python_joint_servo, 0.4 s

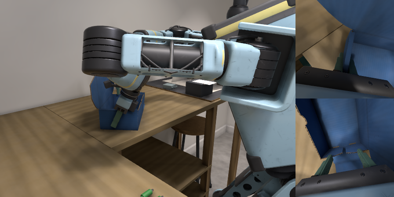R joints 123 17 -102 82 100 -82 -45, 542 -59 88, 0 0 -100, 95 31 0, 77. L joints 122 33 -112 119 62 -79 108, 488 156 27, 41 14 -90, 29 -96 -2, 11. Torso joints 431. Base. Camera 92 812 359, 35 -89 -30, -93 -37 0
right.servo_j([2.151, 0.290, -1.777, 1.428, 1.744, -1.438, -0.779])
right.gripper.move(0.077)
left.servo_j([2.126, 0.583, -1.956, 2.076, 1.081, -1.383, 1.884])
left.gripper.move(0.011)
torso.move(0.431)
base.move(0.000, 0.000, 0.000)

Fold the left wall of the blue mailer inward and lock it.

right.servo_j([2.141, 0.290, -1.785, 1.427, 1.737, -1.430, -0.787])
left.servo_j([2.115, 0.576, -1.965, 2.059, 1.067, -1.389, 1.891])
left.gripper.move(0.007)
